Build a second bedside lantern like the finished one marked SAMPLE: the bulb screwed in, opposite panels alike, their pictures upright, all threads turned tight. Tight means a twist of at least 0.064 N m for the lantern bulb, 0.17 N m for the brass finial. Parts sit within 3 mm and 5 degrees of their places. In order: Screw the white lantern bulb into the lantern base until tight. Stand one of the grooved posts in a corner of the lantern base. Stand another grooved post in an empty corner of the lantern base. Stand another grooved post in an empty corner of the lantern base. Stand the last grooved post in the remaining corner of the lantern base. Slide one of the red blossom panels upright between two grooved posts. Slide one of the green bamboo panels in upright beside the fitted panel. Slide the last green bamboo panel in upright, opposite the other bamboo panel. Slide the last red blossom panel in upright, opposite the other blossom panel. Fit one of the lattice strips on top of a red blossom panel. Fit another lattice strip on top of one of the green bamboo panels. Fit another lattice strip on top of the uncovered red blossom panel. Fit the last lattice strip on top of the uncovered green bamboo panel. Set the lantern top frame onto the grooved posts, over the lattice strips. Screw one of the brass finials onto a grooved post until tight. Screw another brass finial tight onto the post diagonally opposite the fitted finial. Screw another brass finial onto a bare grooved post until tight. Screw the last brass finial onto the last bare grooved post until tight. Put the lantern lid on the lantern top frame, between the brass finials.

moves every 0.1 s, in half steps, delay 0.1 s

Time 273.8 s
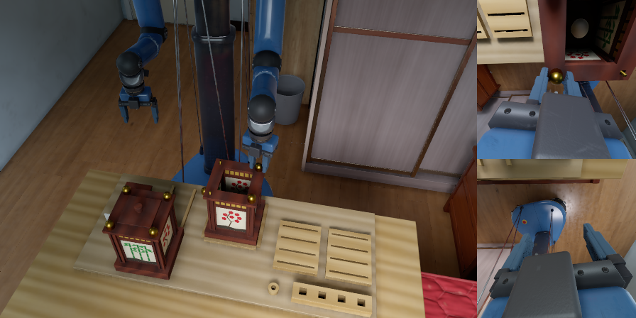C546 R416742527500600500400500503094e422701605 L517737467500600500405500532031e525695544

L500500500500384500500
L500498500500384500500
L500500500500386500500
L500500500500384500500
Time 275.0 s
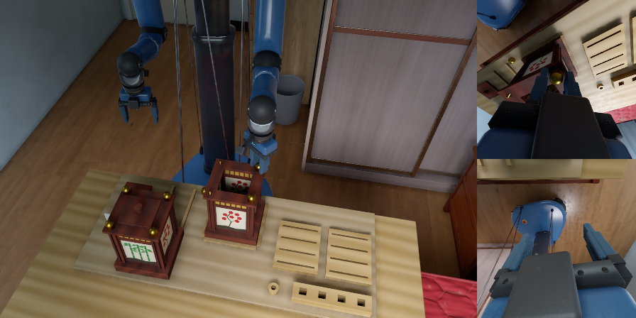C546 R416742527500600500400500503094e422701605 L517737466500600500571501430031e525695544

L500498502498440500469
L500500500498468500500
L500500500500490500500
hold
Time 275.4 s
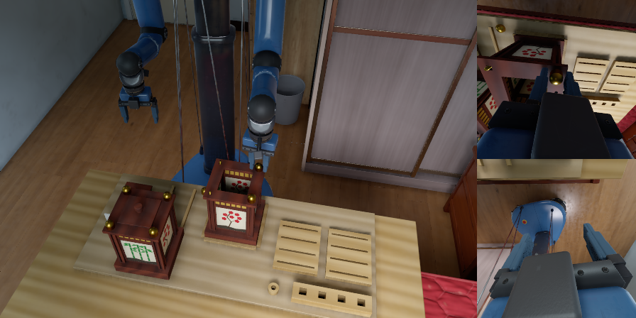C546 R416742527500600500400500503094e422701605 L517737467500600500596500472031e525695544

hold
hold
L500500500500506500500
L500500500500540500500
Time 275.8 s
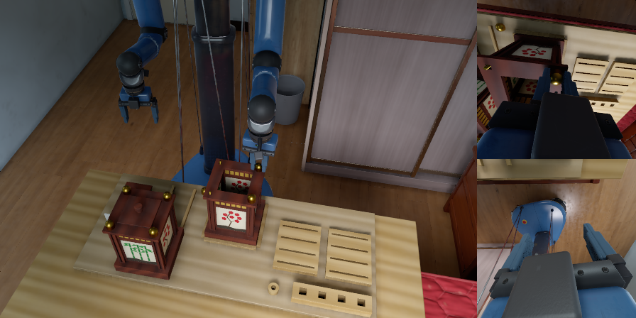C546 R416742527500600500400500503094e422701605 L517737466500600500596500472023e525695544

L500502500500576500500
L500504500500600500500
L500506500500610500500
L500506500500614500500
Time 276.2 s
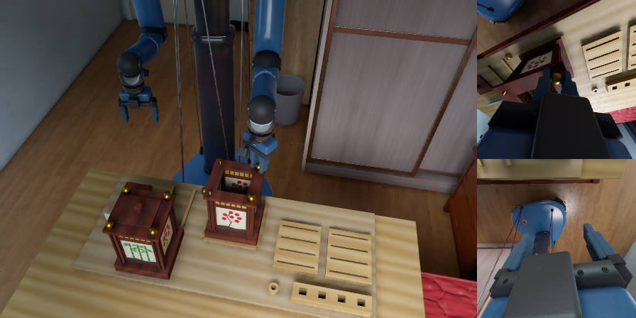C546 R416742527500600500400500503094e422701605 L517737466500600500562500422023e525695544

L500506500500616500500
L500506500500616500500
L500506500500616500500
L500506502500616500500
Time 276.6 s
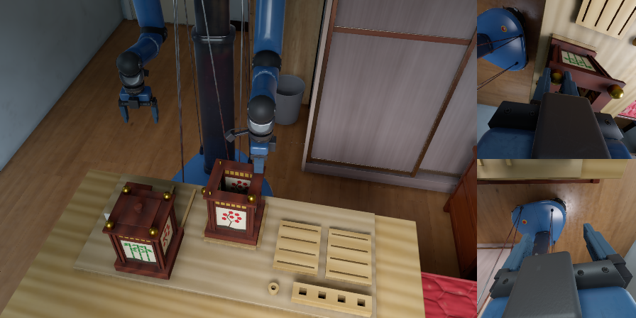C546 R416742527500600500400500503094e422701605 L517737466500600500478500402024e525695544

L500506502500616500500
L500506502500616500500
L500506500500616502500
L500506502502616502500
